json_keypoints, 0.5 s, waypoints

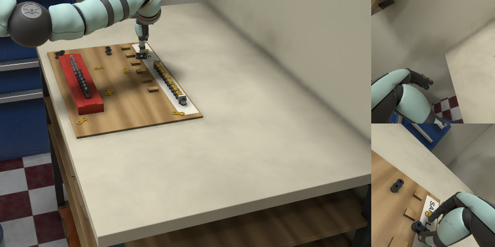R 580 -403 868, 0 1 -100, 63 78 0, 11, tips 13 22 105, 13 56 105, 6 36 63. L 466 -55 1175, 0 0 -100, -100 0 0, 81, tips 13 10 103, 18 -89 104, 3 -90 105. Camera -212 -1378 1426, 59 60 -54, 73 -69 4
{"right": {"points": [580.8, -404.0, 987.9, 570.4, -415.4, 867.9, 590.1, -391.0, 868.0], "thumb": [12.6, 22.2, 105.0], "index": [12.9, 55.9, 104.9], "middle": [5.6, 36.3, 62.6]}, "left": {"points": [466.3, -55.7, 1294.8, 415.8, -55.5, 1174.9, 516.4, -55.5, 1174.7], "thumb": [12.7, 10.3, 103.3], "index": [17.8, -89.0, 104.3], "middle": [3.4, -89.5, 105.3]}}

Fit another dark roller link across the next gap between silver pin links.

{"right": {"points": [579.9, -403.3, 983.3, 569.8, -415.9, 863.3, 590.3, -390.6, 863.3], "thumb": [12.7, 22.0, 105.0], "index": [12.8, 55.9, 104.9], "middle": [5.6, 36.2, 62.6]}, "left": {"points": [465.6, -55.8, 1294.9, 415.2, -55.8, 1175.0, 515.8, -55.7, 1174.9]}}
